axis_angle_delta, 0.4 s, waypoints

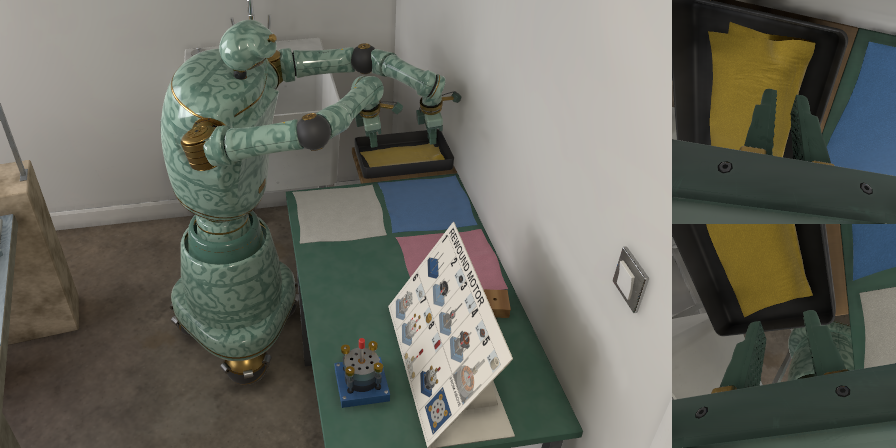R 489 141 131, 1 28 -96, 40 -88 -25, 35. L 660 232 103, 4 19 -98, 39 -91 -15, 15. Base. Camera 953 -1691 1335, -24 74 -63, 96 29 -2

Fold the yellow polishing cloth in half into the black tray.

left position: 1.4 2.2 -7.6; rotation: -0.98 -0.19 0.04 9.1; gripper: 0.0
base: 0.0 0.0 0.0
